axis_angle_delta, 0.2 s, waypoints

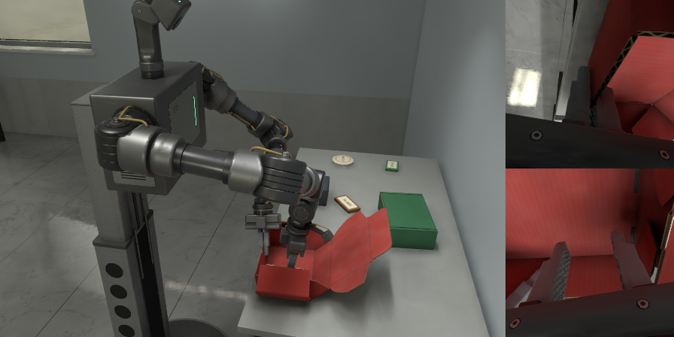R 448 -69 93, -16 6 -98, 14 -99 -9, 42. L 353 19 47, 12 -50 -86, 99 3 13, 3. Base. Camera 566 -1096 935, -19 87 -46, 98 21 -2

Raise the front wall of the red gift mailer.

right position: 0.1 -1.8 0.0; rotation: 0.45 -0.85 -0.28 0.1
left position: 0.5 0.1 0.1; rotation: -0.01 1.00 0.00 7.3; gripper: 0.0
base: 0.0 0.0 0.0
